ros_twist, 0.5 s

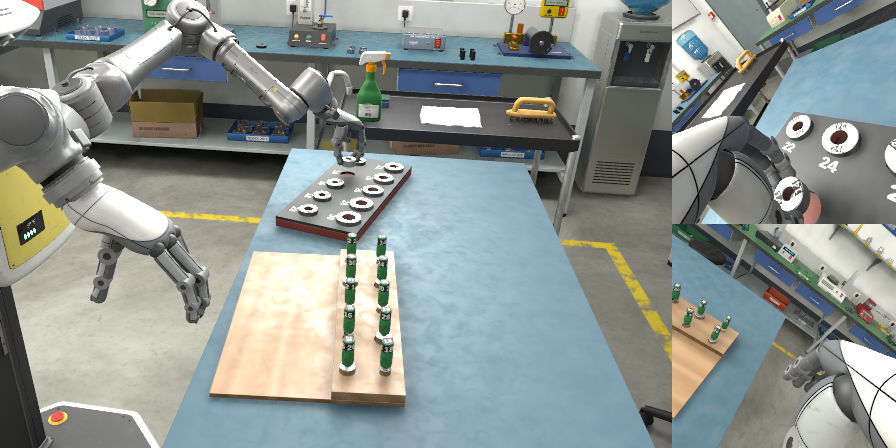R 495 -354 262, 0 0 -100, 100 0 0, 104, tips 9 -10 133, 25 112 135, 7 113 135, -11 113 131. L 611 618 76, 2 3 -100, -68 -73 -4, 31, tips 15 -26 134, 26 -73 135, 6 -74 135, -11 -47 60. Base. Camera 795 -954 694, -12 88 -46, 99 15 3

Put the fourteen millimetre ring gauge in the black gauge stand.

right_twist: {linear: {x: 0.000, y: 0.000, z: 0.000}, angular: {x: 0.00, y: 0.00, z: 0.00}}
right_gripper: {position: 0.104}
right_thumb: {thumb_x: 0.000, thumb_y: 0.000, thumb_z: 0.000}
right_index: {index_x: 0.000, index_y: 0.000, index_z: 0.000}
right_middle: {middle_x: 0.000, middle_y: 0.000, middle_z: 0.000}
right_ring: {ring_x: 0.000, ring_y: 0.000, ring_z: 0.000}
left_twist: {linear: {x: 0.000, y: -0.001, z: -0.036}, angular: {x: -0.01, y: -0.01, z: 0.00}}
left_gripper: {position: 0.016}
left_thumb: {thumb_x: 0.000, thumb_y: 0.000, thumb_z: 0.000}
left_index: {index_x: 0.000, index_y: 0.000, index_z: 0.000}
left_middle: {middle_x: 0.000, middle_y: 0.000, middle_z: 0.000}
left_ring: {ring_x: 0.000, ring_y: 0.000, ring_z: 0.000}
cmd_vel: {linear: {x: 0.000, y: 0.000}, angular: {z: 0.000}}
